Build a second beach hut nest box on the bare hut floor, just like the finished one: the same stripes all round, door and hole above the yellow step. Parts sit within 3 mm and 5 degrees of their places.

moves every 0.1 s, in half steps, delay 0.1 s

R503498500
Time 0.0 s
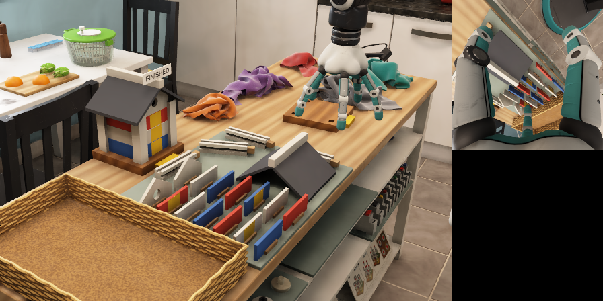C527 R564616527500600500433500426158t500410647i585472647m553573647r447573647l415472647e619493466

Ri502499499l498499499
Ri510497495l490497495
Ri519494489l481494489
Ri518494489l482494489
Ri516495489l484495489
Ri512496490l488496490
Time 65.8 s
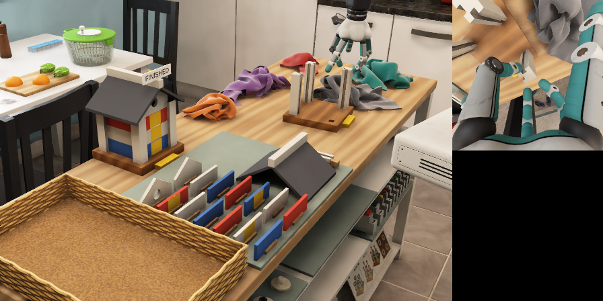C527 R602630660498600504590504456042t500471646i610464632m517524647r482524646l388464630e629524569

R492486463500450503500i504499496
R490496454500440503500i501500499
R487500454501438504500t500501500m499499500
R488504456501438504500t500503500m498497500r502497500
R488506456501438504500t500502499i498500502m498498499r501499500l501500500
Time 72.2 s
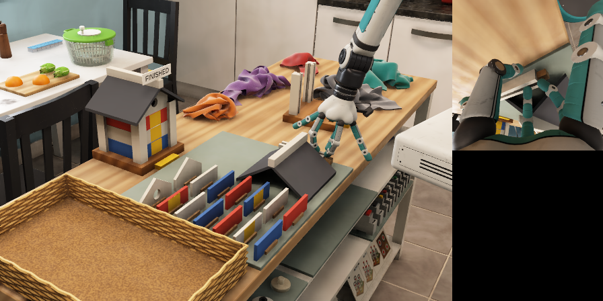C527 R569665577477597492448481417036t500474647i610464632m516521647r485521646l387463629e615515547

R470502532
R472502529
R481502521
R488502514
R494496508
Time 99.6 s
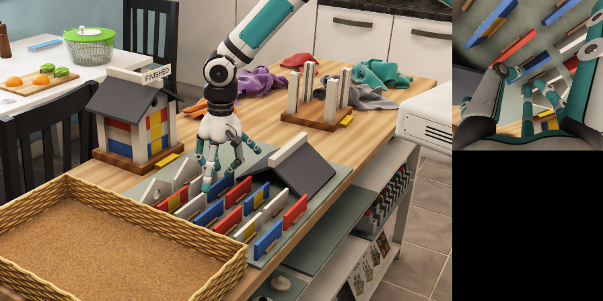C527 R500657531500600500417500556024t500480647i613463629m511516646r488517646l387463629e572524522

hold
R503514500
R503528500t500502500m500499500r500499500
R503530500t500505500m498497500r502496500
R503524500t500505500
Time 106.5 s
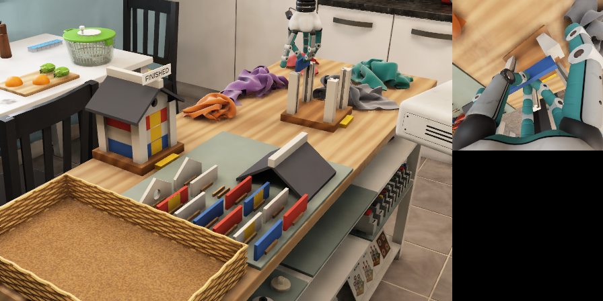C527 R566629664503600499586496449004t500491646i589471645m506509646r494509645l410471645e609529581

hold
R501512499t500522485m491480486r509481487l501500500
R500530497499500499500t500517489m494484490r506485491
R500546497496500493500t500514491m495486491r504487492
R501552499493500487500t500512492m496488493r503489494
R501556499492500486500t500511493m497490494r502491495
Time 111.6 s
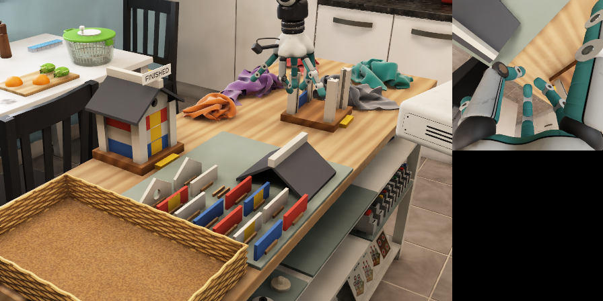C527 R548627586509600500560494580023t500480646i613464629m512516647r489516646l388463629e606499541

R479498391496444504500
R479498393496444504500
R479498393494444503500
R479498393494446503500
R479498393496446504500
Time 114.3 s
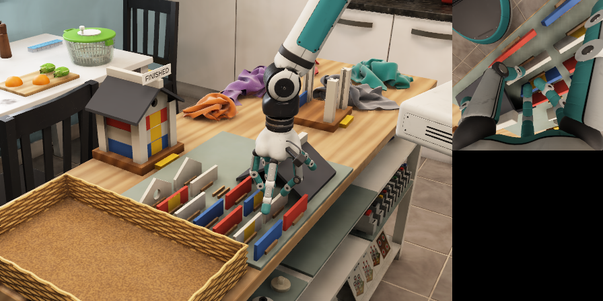C527 R531659510500600500417500556023t500480646i613464629m512516647r489516646l388463629e584509512

R504532502t500505500m497496500r502497500
R503526500
R503514500t500505500m497496500r503497500
Rt500505500m496496500r503496500
Rt500505500m496496500
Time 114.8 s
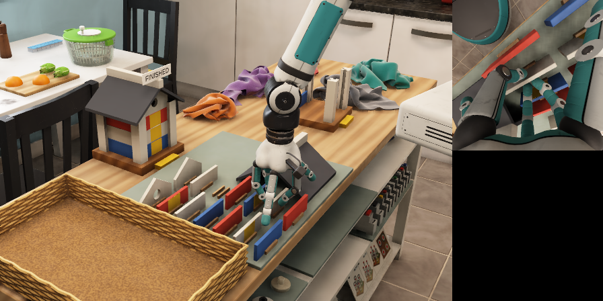C527 R531665510500600500417500556013t500486647i613464629m509511647r491512646l388463629e581513512

R503498500t500505500m496495500r503496500
Rt500505500m496495499r503496500
Rt500500499m499499499r503496500
Rt500507496m495493495r504495496l501500501
R503498500t500518487i497501502m489485488r510487489l505502504
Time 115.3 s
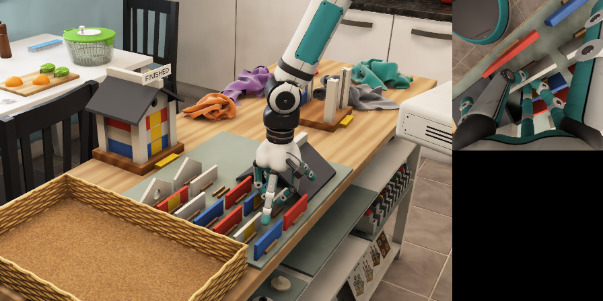C527 R531664510500600500417500556007t500488647i613464629m507509648r493509648l388463629e581512512

R503488500t500528479i494502505m484478481r514481482l506502505
R503474500t500529477i494502505m483477479r515479481l506502505
R503456500i494502505r515480482l506502505
R501440504t500527479i494502505l506502505
R508432526i494502505l506502504
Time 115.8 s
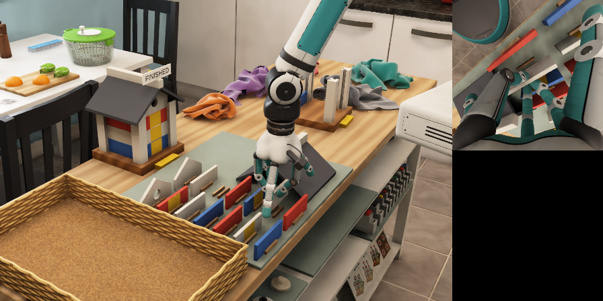C527 R531656510499600500417499556003t500491646i605466636m505508647r494508646l396466636e586507512

R514432553i494502504l506502504
R519436575i494502504l506502504
R522438587501498499500i495501503l507502504
R523438591i494502503l507502504
R523438591
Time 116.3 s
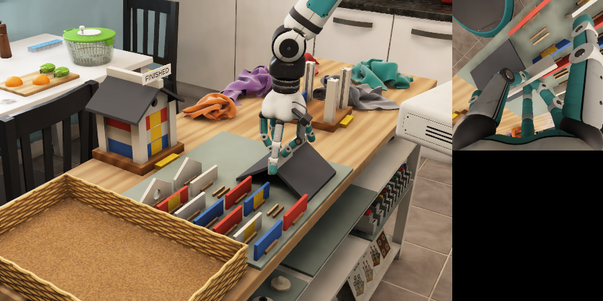C527 R535639530499600500416499555003t500491646i597469642m505508647r494508646l405469642e600497520

R523438591500500500500i496501502l505502503
R523440591500498500500i495501502
R523446594
R523454597
R524468601
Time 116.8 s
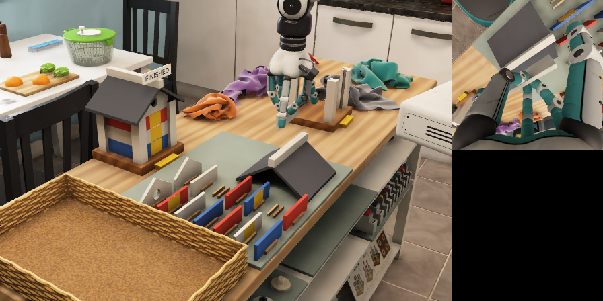C527 R541624556499600499416500554003t500491646i590470645m505508647r494508646l410471645e611493527

R527482604501498499500
R529492605
R526496608
R527498610m484477479r514481483
R528498608
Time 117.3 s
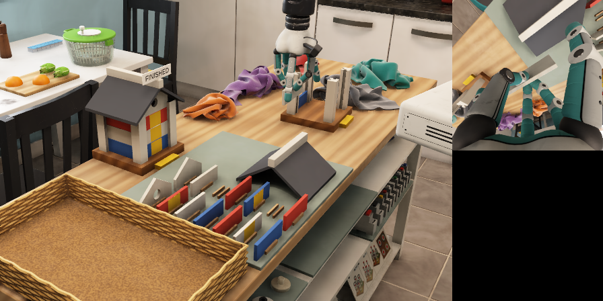C527 R547621585500600499415500553003t500491646i589470645m505508647r494508646l410471645e612495538

R528498608503498500500
R528500608
R527500607
R527498607
R527498610501498501500
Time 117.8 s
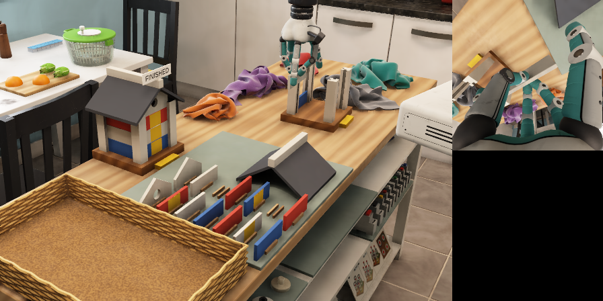C527 R554622615500600500415500552003t500491646i589470645m505508647r494508646l410471645e611501552

R528498608
R528498608
R527498607
R527498607
R527498607501498499500
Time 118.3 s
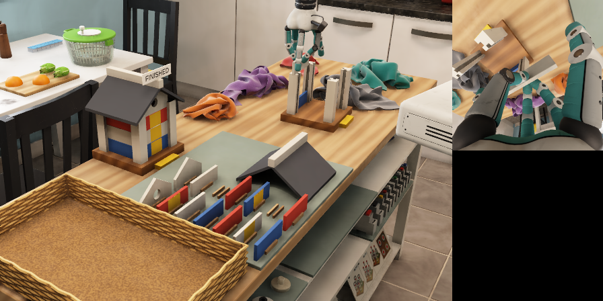C527 R561621645499600499414500552003t500491646i589470645m505508647r494508646l410471645e611513568

R526500602
R523506591
R516514557501500501500
R508518520
R504510502m484476478r514482484
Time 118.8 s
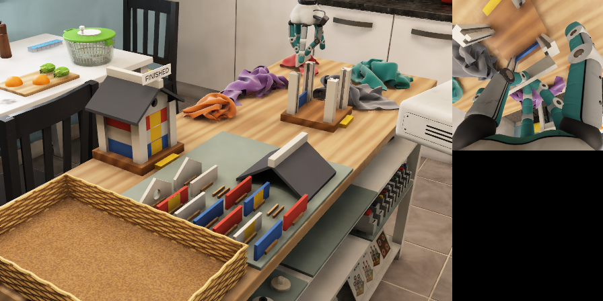C527 R565624664500600499414500551003t500491646i589470645m505508647r494508646l410471645e611526580

R501502499
hold
hold
R503502497503500503500
R503504497503500506500
R504504496500500506500
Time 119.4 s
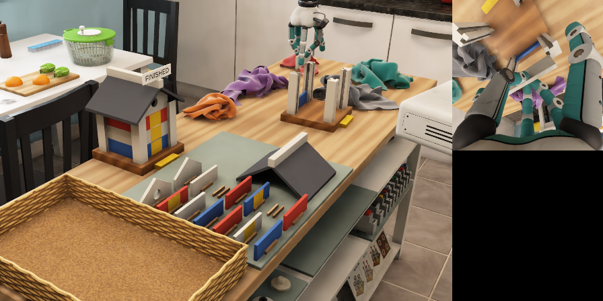C527 R565626664498600501414498551003t500491646i589470645m505508647r494508646l410471645e611525579

R503504497500498506500
R501504499
R501504499
R501506499
R502508496
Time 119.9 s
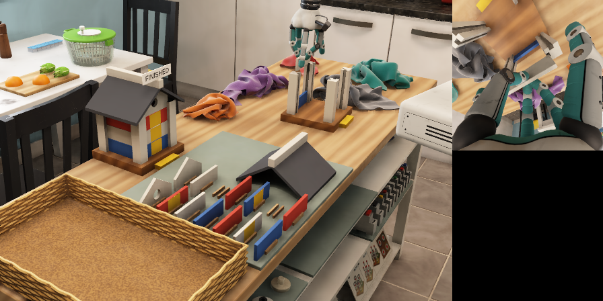C527 R565627664495600501414496550003t500491646i589470645m505508647r494508646l410471645e612525580

R502506496
R501504499
hold
hold
hold
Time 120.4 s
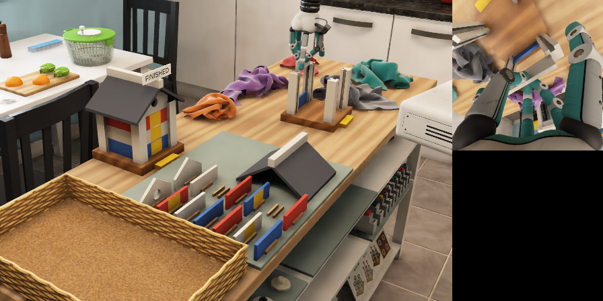C527 R565629664495600501414496550003t500491646i589470645m505508647r494508646l410471645e611526580

R501510499t499523483i499501501m487479482r510486489l501500500
R501524499t499518488m489482486r508490493
R503538497503502506500t499516491m491484489r506493495
R503546497507502510500t499513492m492486490r505494496
R506550497510500513500t499512493m493487491r504496497
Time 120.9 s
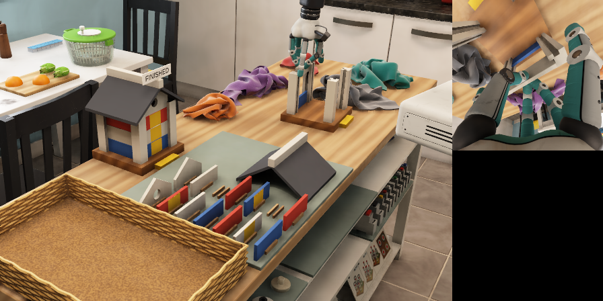C527 R565637664492600503414491551004t500490646i589471646m506508647r493509647l411471645e612527581

R504550499508500514500t499511493m493488491r503496497
R501550499505500511500t499510494m494488492r503497497
R501548499t499509495
R501534499503500503500t499508496m494488493
R501516499t500506497m496491495r502497499
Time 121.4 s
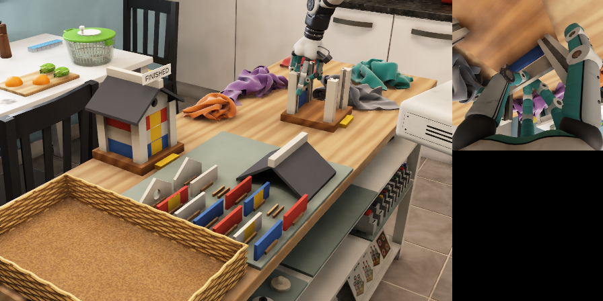C527 R565650664484598507415483550006t500490646i588471646m506509647r493510647l411471645e612530583

R503506497t500502499m499497499r501499500
Rt500500499m500500499r500501500
Rt500499500m500500499
Rm500500499r499501499
Rt500499500m500501500
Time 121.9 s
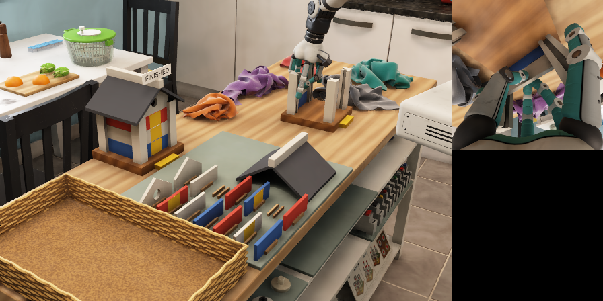C527 R566651664484598508415482550009t500488646i588471646m507511647r492511647l411471645e612531584

Rt500497500m502502500r498502500
Rt500494499i508497496m504505499r497504500l492497496
Rt500494500i515495492m504504499r498503500l487496492
Rt500496500i515495491l487496492
Ri512496492m501501500l487496491
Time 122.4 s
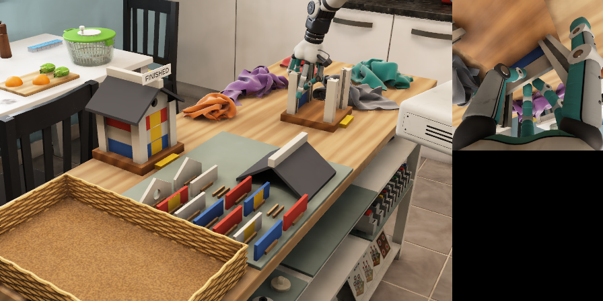C527 R566651664484598508415482550020t500482646i603467638m511515646r489515647l400467639e612531584

Ri506498495l490497493
Ri506498495l492497494
Rl494498495
Rl495498496
R501496499i504499497
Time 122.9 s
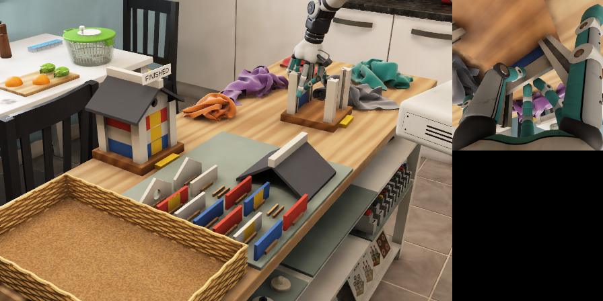C527 R566651664484598508415482550020t500482646i607465635m511515646r489515647l389464631e612531584

R501488499i504499497
R501476499
R501458499i504499496
R501442499
R502432493
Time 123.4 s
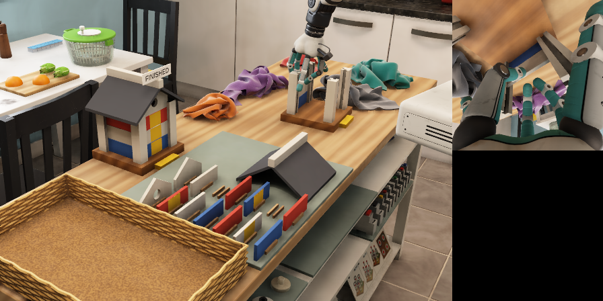C527 R566643664484598508415482550020t500482646i610465632m510515646r489515647l387463629e613526581

R502432482t500498500i502499498m501501500r499501500
R505440451499502499500
R509450417499502496500
R508456401i504499496
R505460398499500496500
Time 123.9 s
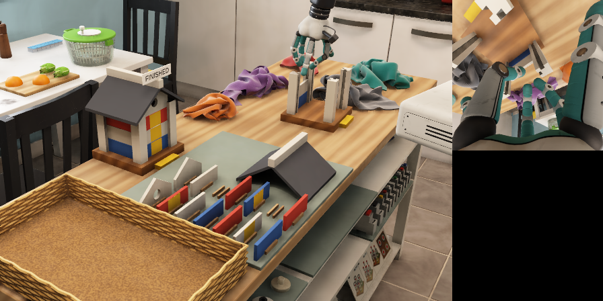C527 R567628648485599508415483550023t500480646i609465632m511516647r489516647l387463629e616510568

R497470401
R485482401497500497500i502499498
R474498400497502497500
R466510400497502497500
R460516403499500496500i504499496
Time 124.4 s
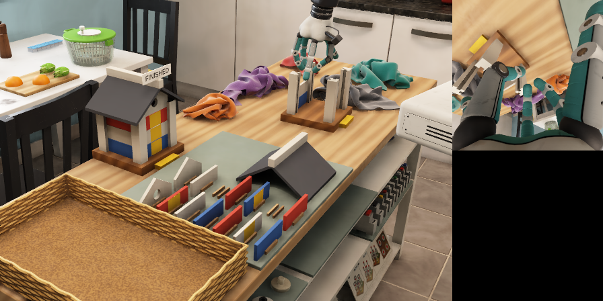C527 R561625618489599507415487552023t500480646i609464632m511516647r488516647l387463629e617499552

R457518403
R457520403499500499500
R457520403497502497500
R457518403
R457518403499500499500
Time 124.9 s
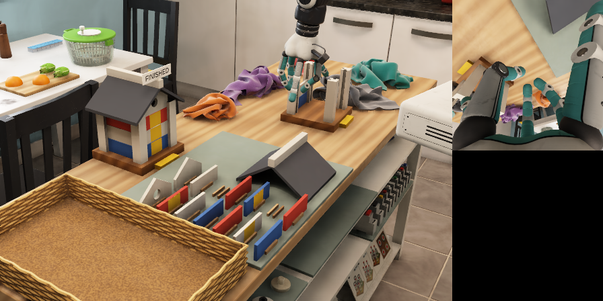C527 R548631592492599507415489552023t500480646i610465632m511516647r488516647l387463629e611497543

R459518404499500499500
R460520403497502497500
R459520404
R457520403499500499500
R457518403499500499500
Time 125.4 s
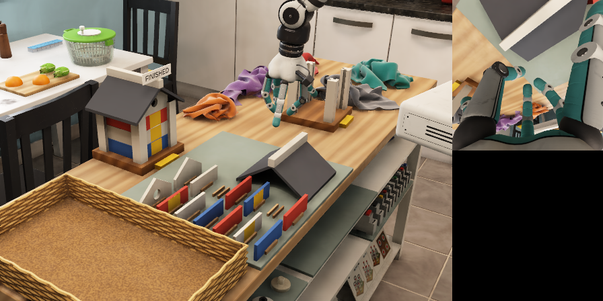C527 R536637565495600506416492553023t500480646i610465632m511516647r488516647l387463629e603498534

R457518403497500497500
R459518404497500497500
R459518404499502499500
R459520404499502499500
R457520403499500499500
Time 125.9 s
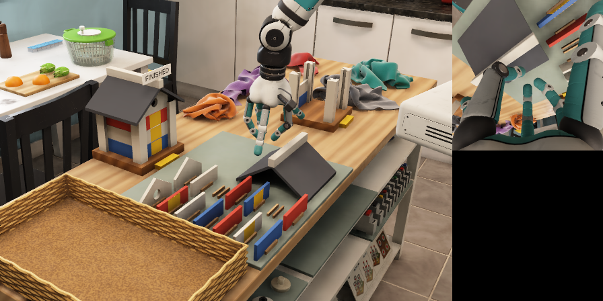C527 R524643539498600506416495554023t500480646i610465632m511516647r488516647l387463629e593503524

R457518403499500499500
R459518404497500497500
R459518404
R459518404499500499500
R457518403499502499500
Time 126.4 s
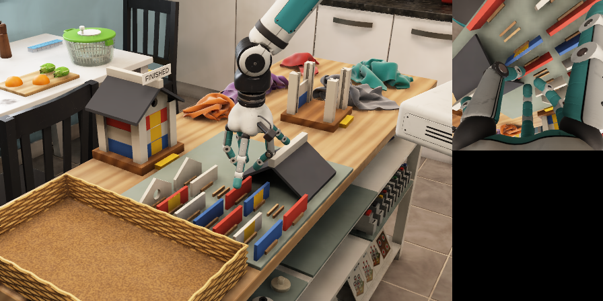C527 R512648512501600505416497555023t500480646i610465632m511516647r488516647l387463629e583510512

R457520403497502497500
R459520404
R460520408499500499500
R469526427
R481532451
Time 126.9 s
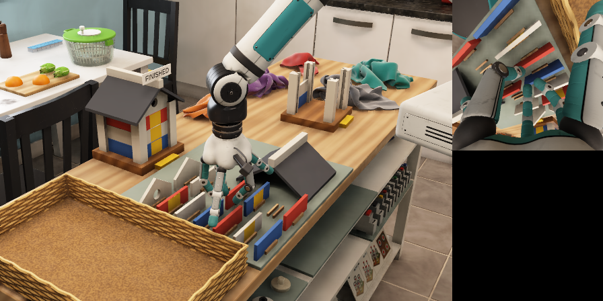C527 R502654490503600505417500555023t500480646i610465632m511516647r488516647l387463629e574522501

R492522477
R499506493
hold
hold
hold
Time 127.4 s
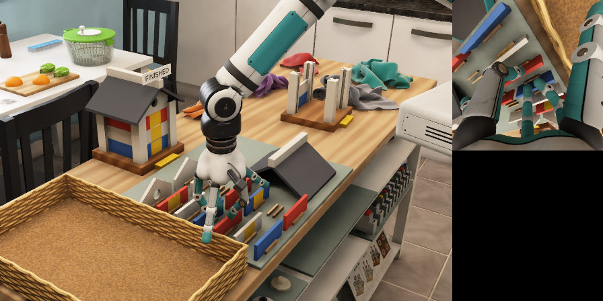C527 R500657487503600504417500555023t500480646i610465632m511516647r488516647l387463629e572525499

R503506500
R503516500499502499500
R503524500
R501526501500500500500t500501500i503499497m499499500r501499500
R503520500t500504500m497496500r503496500
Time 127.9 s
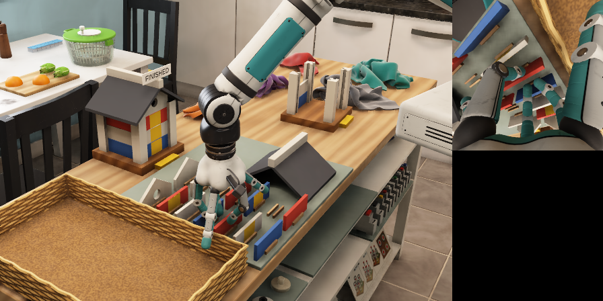C527 R500662487503600504417501556023t500480646i610465632m511516647r489516647l387463629e570528499

R503514500
R503506500t500504500m497496500r503496500
Rt500504500m497496500r503496500
Rt500504500m497496500r503496500
Rt500504501m497495500r503495500
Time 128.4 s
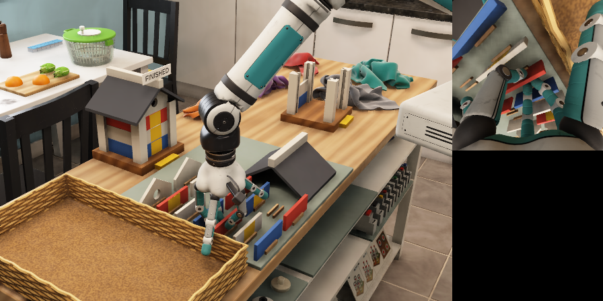C527 R500665487503600504417500556010t500486646i610465632m507511647r492510647l387463629e569530499

Rt500504500m497495499r504495499
Rt500499500m496494501r503497500
Rt500507496i502499498m496495496r505495496
R503496500t500518489i500499500m490487489r511487489l503501502
R503488500t500528480i497501503m484480479r516480481l506502505
